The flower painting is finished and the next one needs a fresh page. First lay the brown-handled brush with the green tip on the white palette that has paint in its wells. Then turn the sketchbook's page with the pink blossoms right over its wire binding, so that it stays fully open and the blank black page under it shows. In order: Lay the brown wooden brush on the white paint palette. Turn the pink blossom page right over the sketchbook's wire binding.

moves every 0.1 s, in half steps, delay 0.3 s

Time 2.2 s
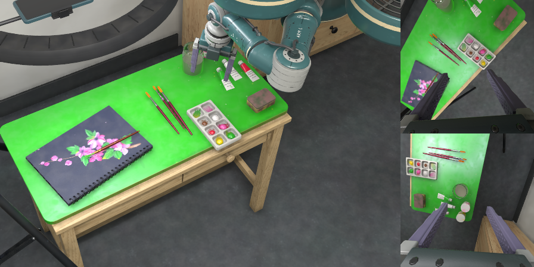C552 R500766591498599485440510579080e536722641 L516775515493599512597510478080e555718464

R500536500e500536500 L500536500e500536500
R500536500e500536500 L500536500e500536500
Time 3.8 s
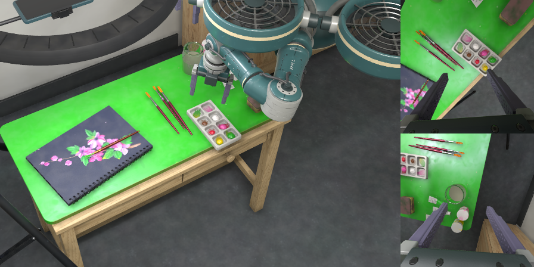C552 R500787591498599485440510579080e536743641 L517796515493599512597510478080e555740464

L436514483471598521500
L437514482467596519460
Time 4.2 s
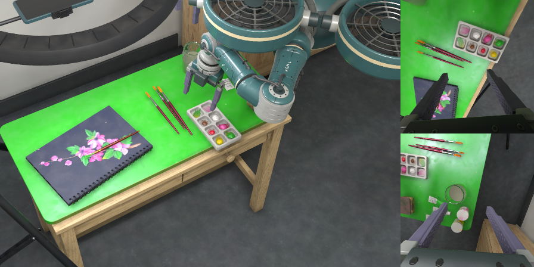C552 R500788591498599485440510579080e536743641 L507799512485599505572514432071e549745465

L438514484458596512500
L437514482455594509500
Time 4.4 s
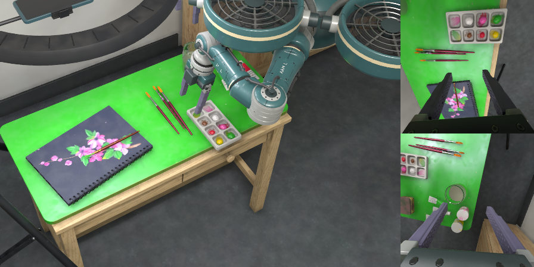C552 R500788591498599485440510579080e536743641 L501800510480598499544508411053e545748467

L437516482453594506500
L438518484449592503500
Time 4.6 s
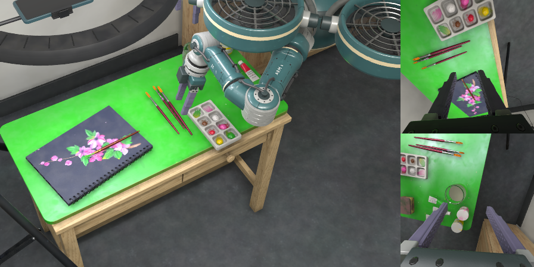C552 R500788591498599485440510579080e536743641 L495802509474596494512497401035e542751468

L438518484448590502500
L438518484444590499500
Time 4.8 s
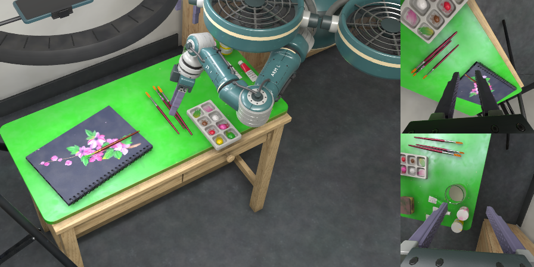C552 R500788591498599485440510579080e536743641 L488803507468594488480481404031e540754470

L440520483441588496500
L440520483439586493500
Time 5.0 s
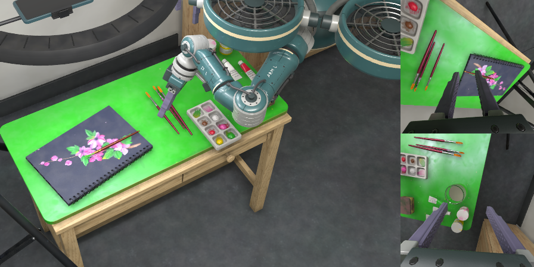C552 R500788591498599485440510579080e536743641 L482805506464592483452466419031e537756472

L441520485438584491500
L439522486434582489500
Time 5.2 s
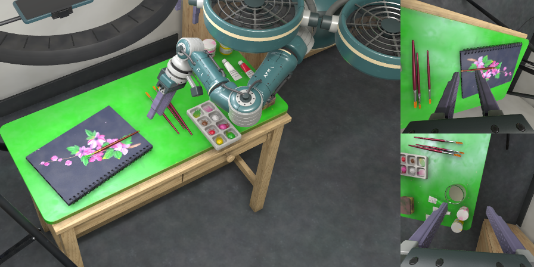C552 R500788591498599485440510579080e536743641 L476807504458588478430453446031e535758474

L441524485431580488500
L440522483429576484500
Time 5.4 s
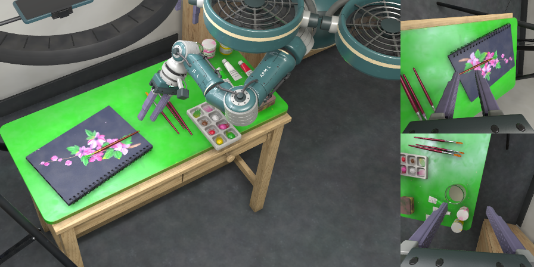C552 R500788591498599485440510579080e536743641 L470809502454584472417448480031e533760476

L440522483427574481500
L438522484424570478500
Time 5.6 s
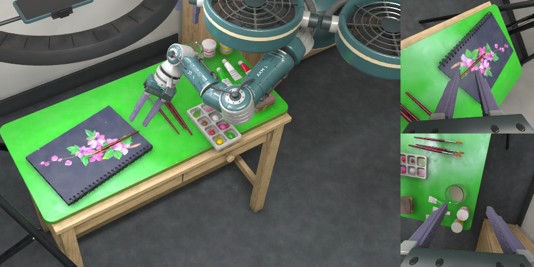C552 R500788591498599485440510579080e536743641 L464812501449579467414451516031e531762479

L444520486428564478500
L463512491453542485500
